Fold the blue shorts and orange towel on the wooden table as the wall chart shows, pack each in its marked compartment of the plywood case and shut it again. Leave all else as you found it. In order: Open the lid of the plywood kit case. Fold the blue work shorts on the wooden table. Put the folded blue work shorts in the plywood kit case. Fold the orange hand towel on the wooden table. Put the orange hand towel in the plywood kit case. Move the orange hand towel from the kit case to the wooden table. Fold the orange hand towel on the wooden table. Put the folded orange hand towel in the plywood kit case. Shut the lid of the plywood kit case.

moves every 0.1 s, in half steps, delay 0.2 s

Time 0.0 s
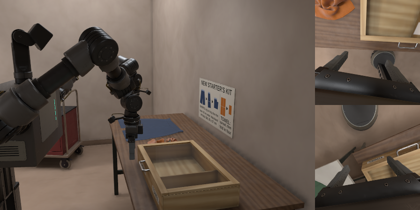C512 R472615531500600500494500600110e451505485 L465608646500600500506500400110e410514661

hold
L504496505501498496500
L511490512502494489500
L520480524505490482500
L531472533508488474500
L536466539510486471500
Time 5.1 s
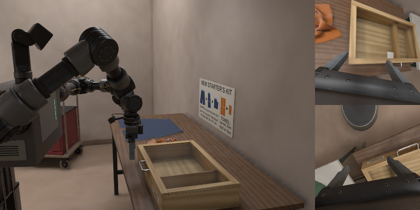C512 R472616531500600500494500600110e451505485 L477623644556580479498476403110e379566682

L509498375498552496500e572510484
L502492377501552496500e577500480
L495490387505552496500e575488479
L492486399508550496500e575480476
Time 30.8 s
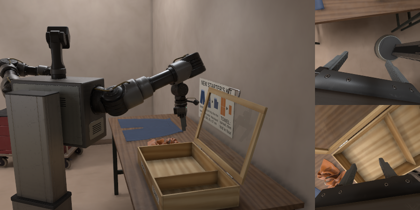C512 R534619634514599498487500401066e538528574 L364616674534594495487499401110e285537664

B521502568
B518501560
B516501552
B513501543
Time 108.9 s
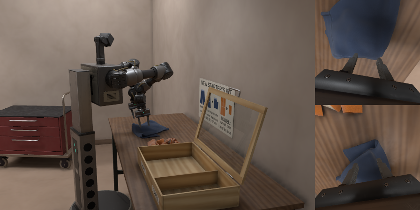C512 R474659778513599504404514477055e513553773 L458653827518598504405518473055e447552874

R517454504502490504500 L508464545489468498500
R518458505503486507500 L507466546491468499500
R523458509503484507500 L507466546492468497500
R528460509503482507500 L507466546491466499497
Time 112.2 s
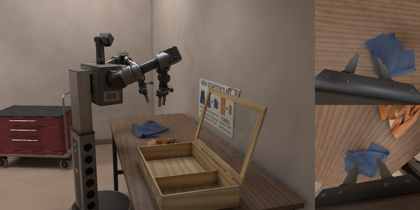C512 R507621781493599509452504412052e524524720 L480629856532595502503501400049e424537897

R526510477498468492500e498496492 L557540435500486493500
R525510478500468490500e498498492 L557540435502486494500
R526510479500468490500e504510483 L557540435500484493500
R525510478500466490500e509524477 L558540433500484493500
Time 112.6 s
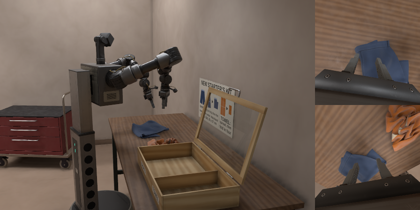C512 R513623776497600507474506404052e524524718 L492638842535594506513501401049e439543884

R528510478500466490500e508522478 L558542433500484493500e548558426
R526510477498468492500e504514481 L556542437500486493500e538580434
R525510478497468491500e501506488 L552550446500488493500e529596444
R525508481498468489500e501508481 L546558459502488494500e518600449
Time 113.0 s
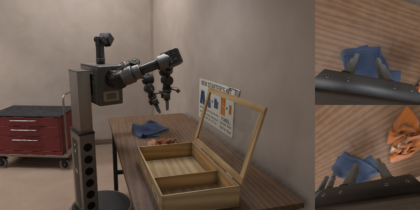C512 R518625772502600507497507400052e525527714 L504646829538592510524501403049e450552868

R524508483500468490500e505518475 L539568471e508602460
R525510478498468492500e507528468 L531576483e498598472
R528510478498468492500 L525570493e491580484
R526512479498468492500 L517558500e492558487
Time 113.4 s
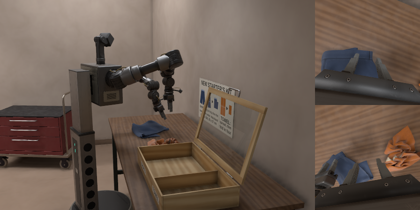C512 R523627768507599507520505402052e525529710 L514658820540591513531500405049e455572857

R525510481500468490500 L509550504e492538494
R523508482500468490500e502522470 L501548503
R519506484498474492500e503526471 L499542502
R516506487499480494500e503524478 L498538499
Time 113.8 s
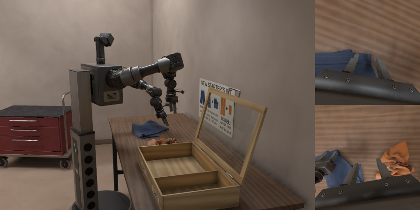C512 R529629763512599508544502410052e526534702 L518672819540591514531500405049e453586853

R510504492 L500530500
L500522500
L499510502
L499504502
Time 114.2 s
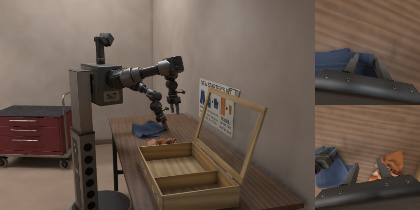C512 R532630761514599510555500416052e527537699 L518678819540590514531501405049e453589852

hold
hold
L500504500499500502495
hold
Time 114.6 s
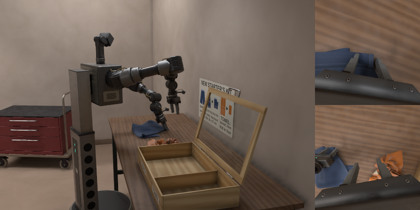C512 R532630761515598510555500416052e527537699 L517679819541590514531501405049e452590852

L500504500498500499500
L500504500498500499497
hold
hold
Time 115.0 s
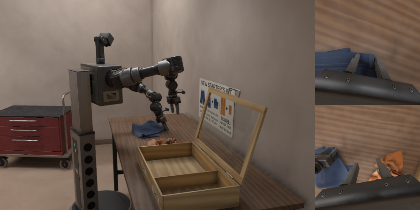C512 R532630761514598509554500416052e527537699 L517679819541590514532501405042e452590852

L501504498497500501494
hold
hold
hold
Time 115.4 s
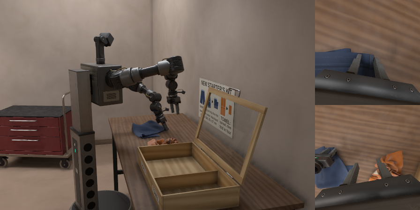C512 R532630761514598509554500416052e527537699 L517679819541590514532501405036e452590852

L500504500500500500492
hold
L501504498500500500503
hold
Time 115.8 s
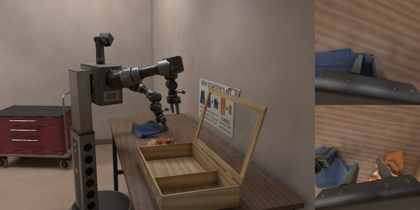C512 R532630761514598509554500416052e527537699 L518679819541590514532501405029e452590852

L499504497497500501494
L499504502497500501490
L499504502498500499490
hold
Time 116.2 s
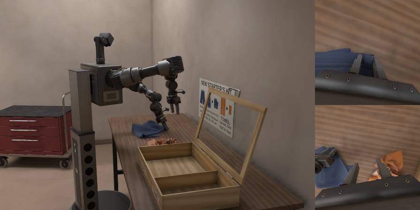C512 R532630761514598510554500416052e527537699 L518679819540590514532500405030e452590852

L499504497499500502503
hold
L500504500
L500504500500502500497
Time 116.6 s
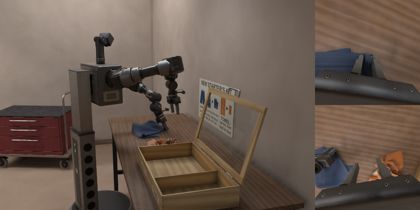C512 R532630761514598509554500416052e527537699 L518679819540590514532500405026e452590852

L500504500498502499490
L500504500498500499490
hold
L500504500499500502503
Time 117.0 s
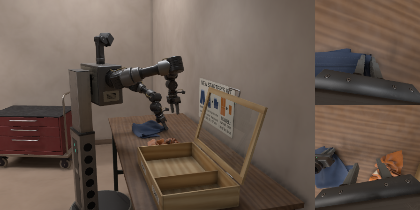C512 R532630761514598509554500416052e527537699 L518679819541590514531500405016e452590852

hold
L500504500500500500491
L500504500500500500491
L500504500500500500491
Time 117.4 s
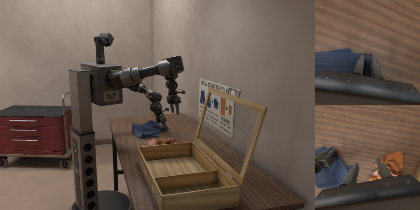C512 R532630761514598510554500416052e527537699 L518679819540590514531500405019e452590852

hold
L500504500500500500496
hold
L500504500499500502504
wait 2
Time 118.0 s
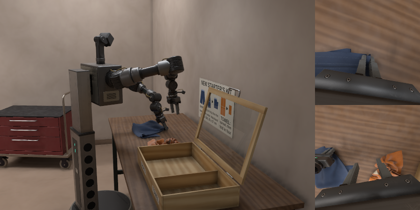C512 R532630761514598510554500416052e527537699 L518679819541590514532501405008e452590852

hold
L500504500500500500490
hold
hold
hold
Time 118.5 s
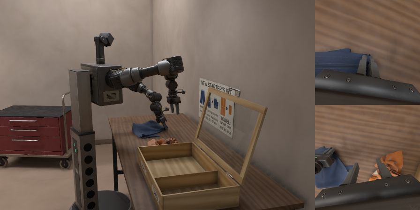C512 R532630761514598509554500416052e527537699 L518679819540590514532500405008e452590852

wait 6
L498490503
L496472509
L495448518
L492432526e500454539
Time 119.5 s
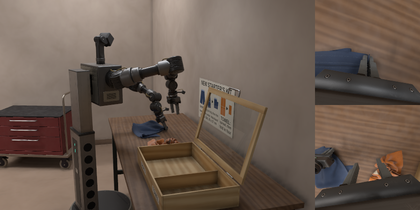C512 R532630761514598509554500416052e527537699 L517678819540590514532500405005e452590852

L488426531e497446547
R498500503 L485426536
R495504514 L483428539
R493508527500498500500 L482430544
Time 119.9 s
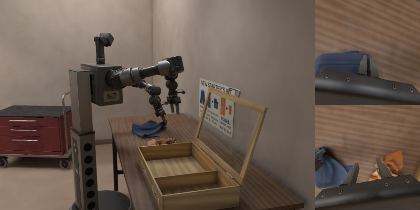C512 R532630761514599509554500416052e527537699 L515663825541590514532500405005e452580862

R491514545 L481434545
R488518560500498500500 L479438548
R486520566500498500500 L476442552496498499500e474458552
R486520566499496502500 L474448555494494498500e467462562
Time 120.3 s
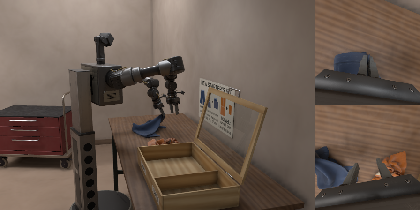C512 R531632767514599510555500417052e528538705 L512651833541590514532500405005e449573869

R485522567 L472454558491490496500e459468566
R485520567500498500500 L470460562489488495500e451480571
R485520567500498500500 L469462566489488495500
R486520566500496500500 L468466568488488496500
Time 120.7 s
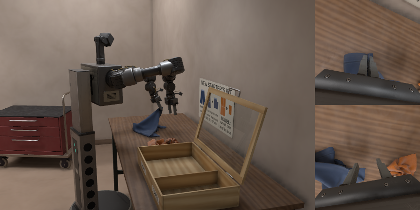C512 R528637781513599509557500418052e529540719 L506641844542590512536495407005e443566881

R484522565 L466474567486486495500
R486520566500498500500 L466478567486486495500
R486520566500498500500e488512567 L463490567491490496500
R486520566e484512569 L462498566
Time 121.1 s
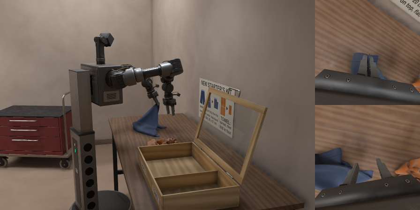C512 R525641794513599509558500419052e528543733 L500635857544589508544486411005e431564895

R486522566500496500500 L457510565
R486520563 L457518563
R487520564 L456524564
R486520566500498500500 L456524564e431512537
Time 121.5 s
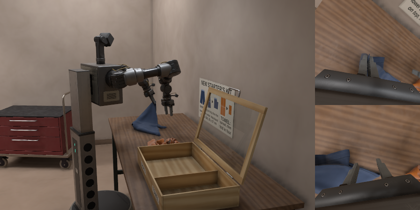C512 R522645807512599509560500420052e525546747 L492635870545589506546483413005e418565905

R486520566 L456526564
R486518563501496503500 L457524563
R488516553 L464522553
R493512539 L474514538
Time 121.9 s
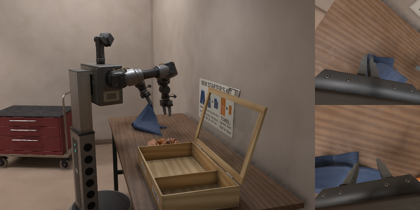C512 R519649820512599508561500421052e520551760 L483640883545589506546483413005e404568912

R496508519 L486506520
L494502505500498500500
hold
L501500498
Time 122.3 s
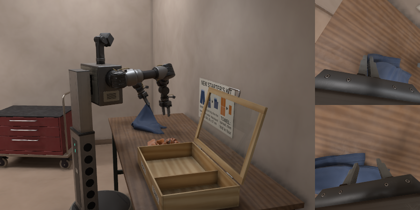C512 R518652827510599509562500421052e517554767 L478643890545589506546483413005e395570916

hold
R499498502
R499500502
R494514505500504500500
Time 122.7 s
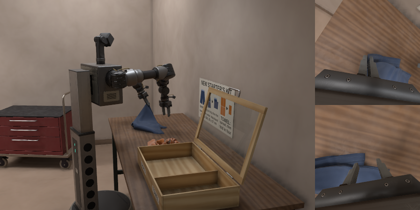C512 R518652827511599509562500421052e517554767 L478643890545589507547483413005e395570916

R490532510500508500500
R484554520500514500500
R478572528500518500500
R478570528498518499500
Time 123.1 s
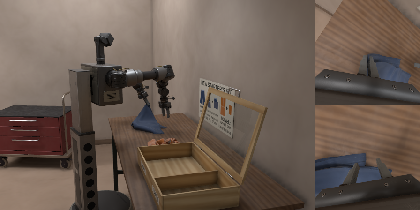C512 R517656828511599509559500419052e516556769 L478643890545589507547483413005e395571916

R482558522499514497500
R489550512501508498500
R496552502
R501550498
